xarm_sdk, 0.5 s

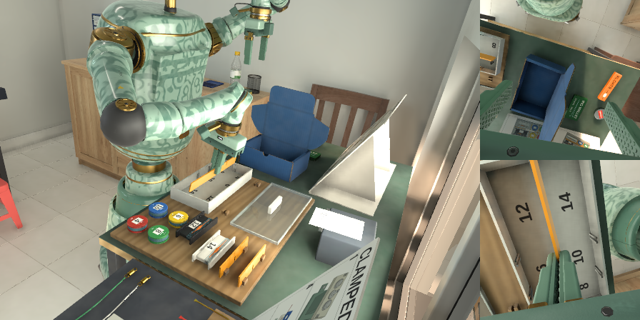R 379 -174 76, -18 -1 -98, -98 7 18, 2. L 331 138 336, 0 0 -100, 0 100 0, 110. Camera 765 -920 519, -35 83 -44, 90 43 10
right.set_servo_cartesian([378.8, -173.8, 75.9, 169.8, -1.1, -93.8])
right.set_gripper_position(18)
left.set_servo_cartesian([330.6, 138.2, 336.5, 180.0, 0.0, -180.0])
left.set_gripper_position(850)

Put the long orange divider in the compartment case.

right.set_servo_cartesian([379.0, -168.3, 67.3, 169.8, -1.6, -93.9])
right.set_gripper_position(0)
left.set_servo_cartesian([330.1, 138.0, 336.7, 180.0, 0.0, -180.0])
